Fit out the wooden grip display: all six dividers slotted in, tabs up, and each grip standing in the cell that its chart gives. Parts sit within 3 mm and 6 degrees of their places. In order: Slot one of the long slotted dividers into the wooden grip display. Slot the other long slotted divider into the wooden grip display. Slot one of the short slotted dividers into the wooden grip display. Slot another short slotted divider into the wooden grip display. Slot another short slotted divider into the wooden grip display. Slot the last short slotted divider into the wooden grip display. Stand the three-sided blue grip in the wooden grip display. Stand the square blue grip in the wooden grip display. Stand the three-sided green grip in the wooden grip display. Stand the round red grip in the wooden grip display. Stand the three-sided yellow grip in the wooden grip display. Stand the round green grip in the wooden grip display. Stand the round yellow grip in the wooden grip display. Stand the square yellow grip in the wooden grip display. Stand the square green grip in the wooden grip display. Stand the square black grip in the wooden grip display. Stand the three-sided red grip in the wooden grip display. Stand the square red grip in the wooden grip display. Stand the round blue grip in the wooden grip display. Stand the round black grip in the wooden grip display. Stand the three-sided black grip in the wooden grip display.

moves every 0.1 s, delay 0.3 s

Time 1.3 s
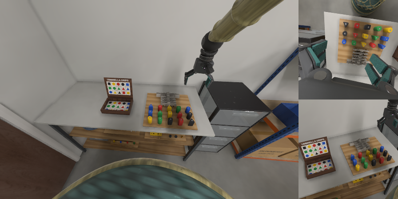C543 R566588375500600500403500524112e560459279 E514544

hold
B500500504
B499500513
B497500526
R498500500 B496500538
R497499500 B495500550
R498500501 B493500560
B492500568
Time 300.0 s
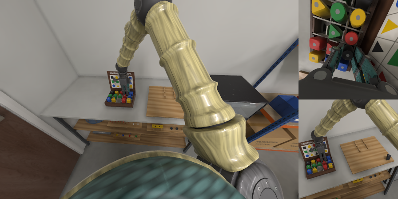C545 R444646417500600491507509599033e499504357 E476546

R540486486500499500500
R546492483
R549496480501499500500e532477491
R551498479e533479492
R552499479e531481492
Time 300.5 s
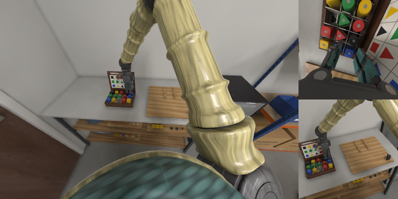C545 R455637414499600493506508600044e507494352 E476546

R552500480501500499500e530483491
R552500480501499499500e530484490
R552500480e529486490
R552500479e529486489
R551500480501499499500e530487489
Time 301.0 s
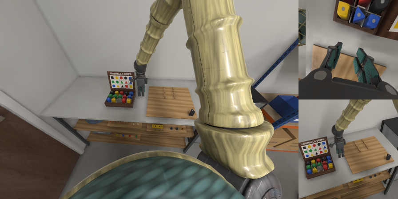C545 R482637403499600495505505600044e524483347 E476546

R551500480
R552500479
R552500479500500499500
R551499480501499499500
R551499480e531492486
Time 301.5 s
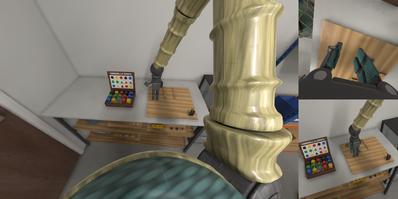C545 R510637392499600496503504600044e541476342 E476546

R552500480501499499500e533493486
R553500480
R553500480
R551500480501500499500
R550500480501499499500
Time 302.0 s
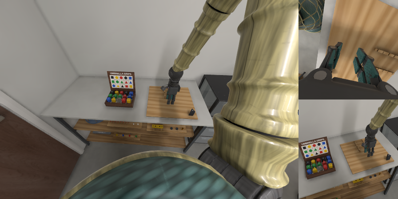C545 R538636381499600498502502600044e559471335 E476546

R547500482e529497484
R543500484e526498486
R534502487e518499490
R523503491501500499500e511501495
R513504496e504502500
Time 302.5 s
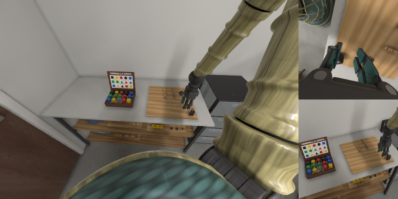C545 R565637371499600499501501600044e577469326 E476546

R507504498500500499500e499502504
R503504500e497502505
R501503500e498502504
Re498501503
hold
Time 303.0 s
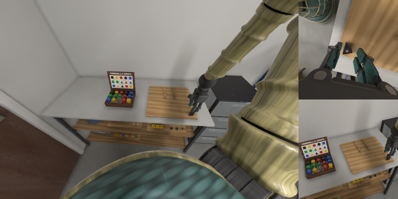C545 R576639366499600500501500600044e584469323 E476546

hold
hold
R500501500500501500496
R500502499500502500500
R499504499500504499500
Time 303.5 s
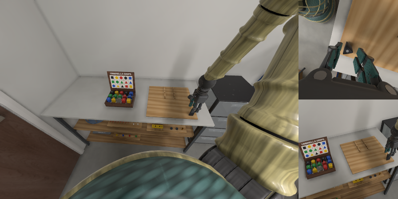C545 R577640366500600500501500600044e583470324 E476546

R499505498500505499500
R499508499
R500509499
R500509500
R500506500
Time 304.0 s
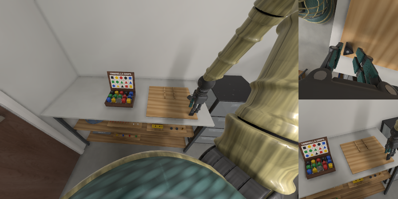C545 R577641366501600500506500600040e580470326 E476546

hold
hold
R499500500500501500477
R499500500
hold
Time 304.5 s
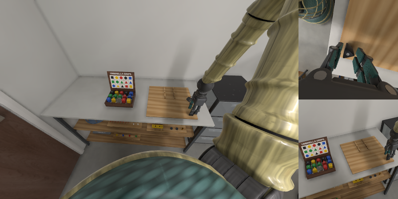C545 R577645366501600500507500600040e580473330 E476546

hold
hold
hold
R500498500500500500493
R500494500
